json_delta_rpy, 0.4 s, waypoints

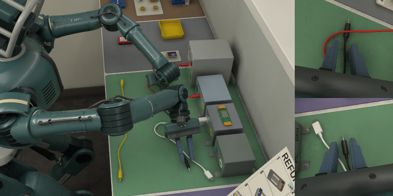R 557 -256 837, 9 -67 -74, -99 -12 0, 21. L 511 133 829, -11 65 -75, 98 18 0, 21. Base. Camera 350 -970 1849, 8 70 -71, 99 -12 -1

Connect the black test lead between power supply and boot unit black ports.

{"right": {"position": {"x": 0.7, "y": -0.2, "z": -21.7}, "rotation": {"roll": 0.2, "pitch": -0.1, "yaw": 0.1}}, "left": {"position": {"x": -2.5, "y": 29.7, "z": -13.1}, "rotation": {"roll": 0.2, "pitch": 0.0, "yaw": 1.2}}, "base": {"forward": -0.1, "left": -0.1, "turn_left": 0.0}}
